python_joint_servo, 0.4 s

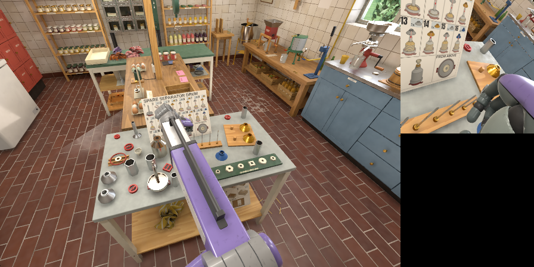R joints 11 93 119 -35 -81 71, 671 -220 182, 0 0 -100, 17 -99 0, 0, tips 18 34 104, 18 61 104, 6 37 87, -9 31 78, -19 32 71. Torso joints 686. Base. Camera 24 123 833, 61 -43 -67, -57 -82 0
arm.servo_j([0.190, 1.632, 0.119, -0.607, -1.408, 1.240])
arm.gripper.move(0.000)
arm.move_thumb(0.018, 0.034, 0.104)
arm.move_index(0.018, 0.061, 0.104)
arm.move_middle(0.006, 0.037, 0.087)
arm.move_ring(-0.009, 0.031, 0.078)
arm.move_little(-0.019, 0.032, 0.071)
torso.move(0.686)
base.move(0.000, 0.000, 0.000)

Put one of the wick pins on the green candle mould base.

arm.servo_j([0.155, 1.573, 0.173, -0.619, -1.380, 1.302])
arm.move_index(0.019, 0.062, 0.105)
arm.move_middle(0.007, 0.036, 0.087)
arm.move_ring(-0.009, 0.031, 0.077)
arm.move_little(-0.018, 0.032, 0.071)
